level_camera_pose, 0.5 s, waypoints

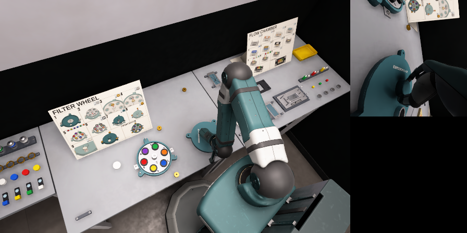R 277 1054 463, 36 84 40, -74 0 68, 23, tips 15 20 124, 16 72 125, 6 44 69. Base. Camera 1943, 8 88 47, 100 -9 0
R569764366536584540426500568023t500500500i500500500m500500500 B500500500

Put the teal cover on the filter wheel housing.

R570763366517598507462500592008t501515497i501485496m500500496
